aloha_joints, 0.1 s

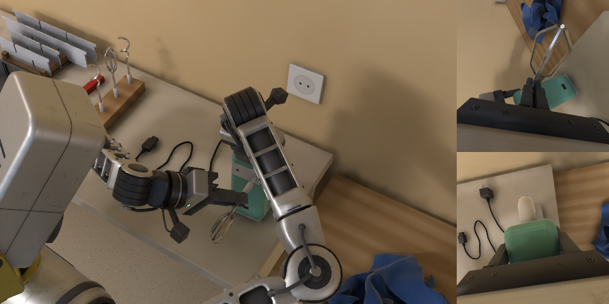R joints 99 34 -73 93 -98 99 49, 519 -137 145, 35 5 -94, 14 -99 0, 76. L joints 80 2 -72 115 -151 82 -48, 409 -170 149, 68 -59 -44, -8 53 -84, 4. Torso joints 295. Camera -115 -517 972, 55 39 -74, 59 -81 1
[1.391, 0.035, -1.255, 1.999, -2.630, 1.424, -0.837, 0.03, 1.719, 0.594, -1.269, 1.624, -1.708, 1.722, 0.864, 0.69, 0.295]

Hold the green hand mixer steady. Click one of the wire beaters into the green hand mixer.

[1.380, 0.042, -1.243, 1.973, -2.632, 1.406, -0.863, 0.00, 1.719, 0.591, -1.269, 1.618, -1.706, 1.721, 0.859, 0.60, 0.294]
